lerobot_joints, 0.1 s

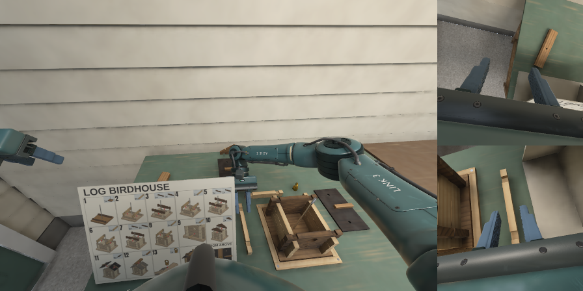R joints 78 19 -110 65 -58 96 -137, 385 -121 73, -71 1 -70, 1 100 1, 32. L joints 105 91 -88 117 -94 80 26, 428 423 328, 47 -1 -88, -2 -100 0, 63. Torso joints 500. Base. Head -5 38. Camera 115 -8 590, 78 -7 -62, -9 -100 0
{"right_j1.pos": 77.6, "right_j2.pos": 18.7, "right_j3.pos": -110.0, "right_j4.pos": 65.0, "right_j5.pos": -58.1, "right_j6.pos": 95.8, "right_j7.pos": -137.4, "right_grip.pos": 29, "left_j1.pos": 105.3, "left_j2.pos": 90.8, "left_j3.pos": -88.2, "left_j4.pos": 117.0, "left_j5.pos": -94.4, "left_j6.pos": 80.2, "left_j7.pos": 25.7, "left_grip.pos": 57, "t1.pos": 499.9, "forward.pos": 0.0, "left.pos": 0.0, "turn_left.pos": 0.0, "pan.pos": -5.0, "tilt.pos": 38.1}

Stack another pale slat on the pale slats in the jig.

{"right_j1.pos": 74.8, "right_j2.pos": 16.9, "right_j3.pos": -110.4, "right_j4.pos": 60.1, "right_j5.pos": -59.5, "right_j6.pos": 95.3, "right_j7.pos": -140.4, "right_grip.pos": 29, "left_j1.pos": 105.3, "left_j2.pos": 90.8, "left_j3.pos": -88.2, "left_j4.pos": 117.0, "left_j5.pos": -94.4, "left_j6.pos": 80.2, "left_j7.pos": 25.7, "left_grip.pos": 57, "t1.pos": 499.9, "forward.pos": -0.1, "left.pos": -0.1, "turn_left.pos": 0.0, "pan.pos": -5.0, "tilt.pos": 38.1}
